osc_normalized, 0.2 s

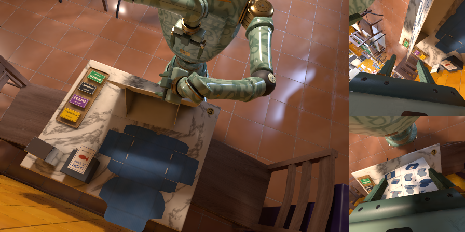R 282 38 1108, 0 0 -100, 0 100 0, 110. L 504 31 1150, -23 -63 -74, 89 17 -43, 56. Base. Camera 893 204 1857, -39 -10 -92, -43 90 8

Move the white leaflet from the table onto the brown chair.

[0.000, 0.000, 0.000, 0.000, 0.000, 0.000, -1.00, -0.027, -0.050, -0.247, 0.004, 0.015, 0.013, -0.02, 0.000, 0.000, 0.000]
